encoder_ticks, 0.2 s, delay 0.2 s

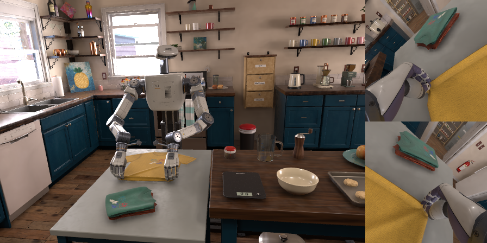R joints 46 19 -48 67 21 -61 38, 698 -150 822, 0 0 -100, 100 -2 0, 0, tips 14 50 120, 21 58 126, 3 57 125, -13 52 122, -27 54 109. L joints 49 16 -53 64 23 -59 40, 703 121 822, 0 0 -100, -100 2 0, 0, tips 18 -47 121, 23 -60 126, 4 -51 123, -12 -51 122, -28 -53 109. Torso joints 745. Base. Camera 1918 366 1481, -96 -12 -27, -12 99 -4
2567,2260,1497,2807,2289,1360,2482,0,14,50,120,21,58,126,3,57,125,-13,52,122,-27,54,109,2601,2235,1443,2771,2308,1375,2499,0,18,-47,121,23,-60,126,4,-51,123,-12,-51,122,-28,-53,109,745,0,0,2048

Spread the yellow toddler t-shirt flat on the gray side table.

2582,2274,1509,2852,2303,1309,2477,0,20,79,101,19,34,114,5,46,119,-13,51,122,-27,53,109,2616,2250,1456,2820,2322,1324,2495,0,21,-79,101,20,-33,114,5,-46,119,-12,-51,122,-27,-54,109,745,0,0,2048
